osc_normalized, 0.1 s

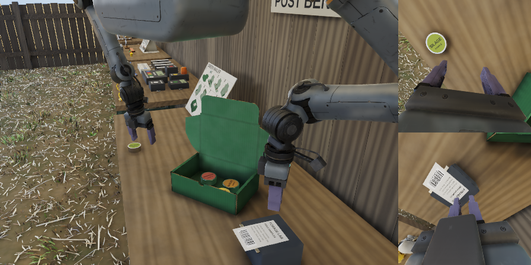R 180 -159 143, 0 -1 -100, 87 50 -1, 22. L 173 491 91, 19 8 -98, 43 -90 1, 80. Base. Camera -356 -536 611, 57 72 -40, 78 -63 -2

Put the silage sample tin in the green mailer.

[0.000, 0.000, 0.000, 0.000, 0.000, 0.000, 0.54, 0.014, 0.134, -0.026, 0.000, 0.000, 0.000, -0.69, 0.000, 0.000, 0.000]
